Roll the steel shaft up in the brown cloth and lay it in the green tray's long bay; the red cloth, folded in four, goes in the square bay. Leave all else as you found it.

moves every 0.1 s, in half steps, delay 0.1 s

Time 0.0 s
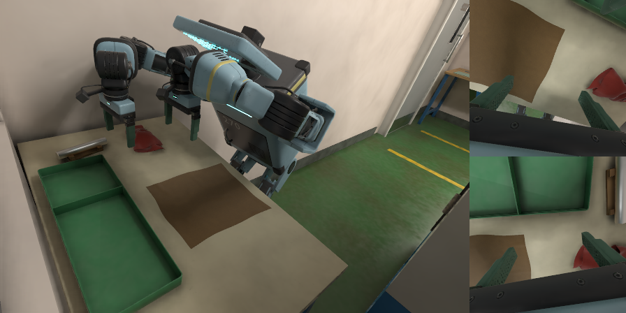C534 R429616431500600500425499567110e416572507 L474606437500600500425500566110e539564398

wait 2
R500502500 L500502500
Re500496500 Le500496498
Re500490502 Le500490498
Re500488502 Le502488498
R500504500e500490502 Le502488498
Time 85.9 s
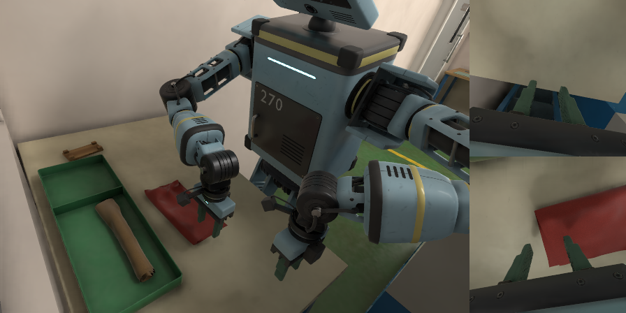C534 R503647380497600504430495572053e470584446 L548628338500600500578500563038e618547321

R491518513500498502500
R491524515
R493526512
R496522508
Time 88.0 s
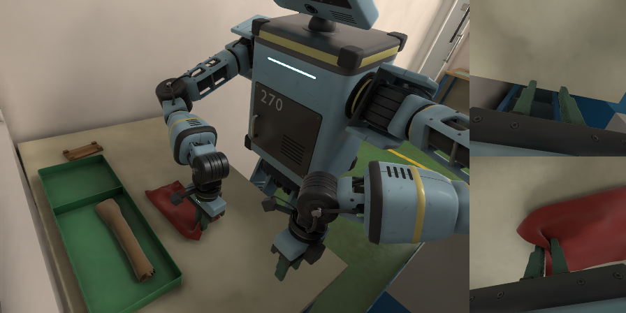C534 R498654386497600503429495571007e466586452 L548629338500600500578500563038e618547321

R494504508
R496502506
R496496504
R494478506
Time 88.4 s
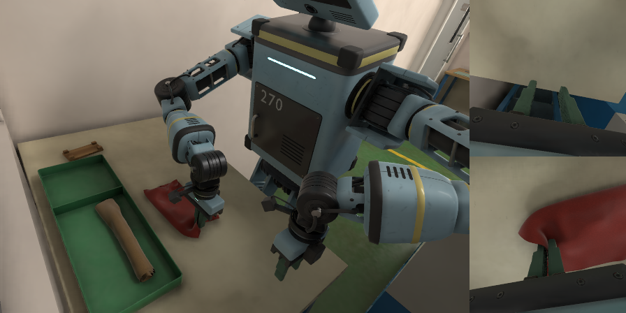C534 R497654387496600503429495571004e464586454 L548629338500600500578500563038e618547321

R491458511498500496495
R481446521492500492500
R470442530489500489500
R462446538487500487500
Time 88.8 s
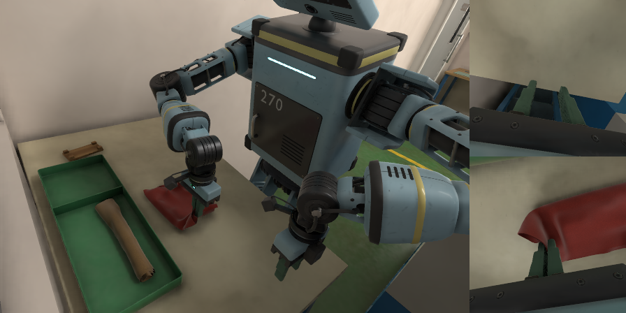C534 R494644391500600499429501571003e460584458 L548628338500600500578500563038e618547321

R457456542485500483500e451484583
R455468545481500479500e456492600
R453480547477500477500e465502610
R451498549475500474500
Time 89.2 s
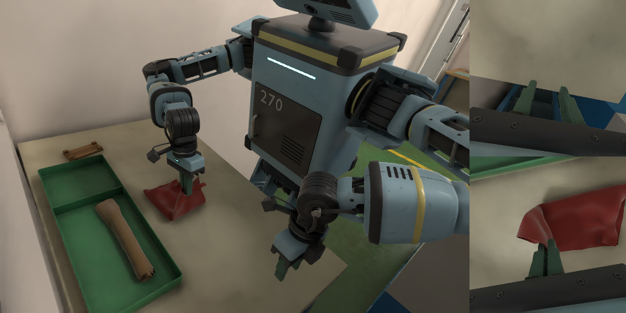C534 R484635400513598486431519569003e449580477 L548629338500600500578500563038e618547321

R453516547475500474500
R455528543475500474500
R460534540475500476500
R468530530481500483500
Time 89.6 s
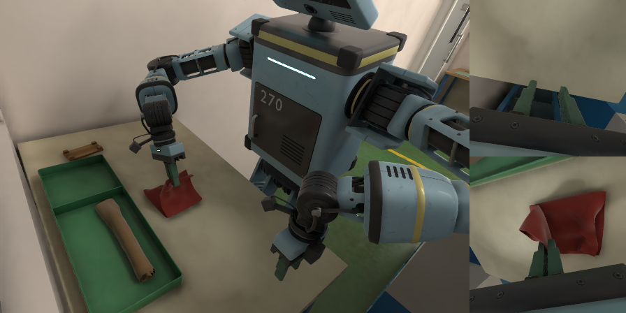C534 R474639410532590469437545563003e447584502 L548628338500600500578500563038e618547321

R481522519489500487500
R492512508494500494500
hold
hold
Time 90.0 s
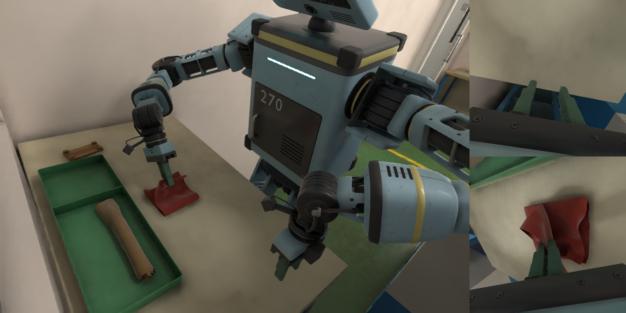C534 R471643414538584461441554559003e449587512 L548628338500600500578500563038e618547321

hold
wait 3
R498508502498500498500
R498516504
R496522508496502496500
